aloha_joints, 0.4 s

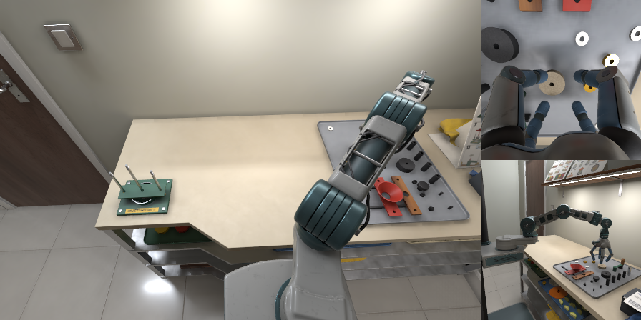R joints 14 29 59 50 0 72 -89, 600 -402 63, -1 1 -100, 71 71 0, 67, tips 0 -43 158, 43 0 158, 0 43 157, -43 0 157. Torso joints 585. Base. Head -3 52. Camera 16 159 731, 62 -3 -78, -5 -100 0
[0.248, 0.511, 1.024, 0.872, 0.008, 1.256, -1.553, 0.42, 0.000, -0.043, 0.158, 0.043, 0.000, 0.158, 0.000, 0.043, 0.157, -0.043, 0.000, 0.157, 0.585, 0.000, 0.000, 0.000, -0.050, 0.899]

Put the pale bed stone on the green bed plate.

[0.304, 0.458, 1.091, 0.794, 0.000, 1.259, -1.550, 0.42, 0.000, -0.044, 0.158, 0.043, 0.000, 0.158, 0.000, 0.044, 0.157, -0.044, 0.000, 0.157, 0.585, 0.000, 0.000, 0.000, -0.049, 0.900]
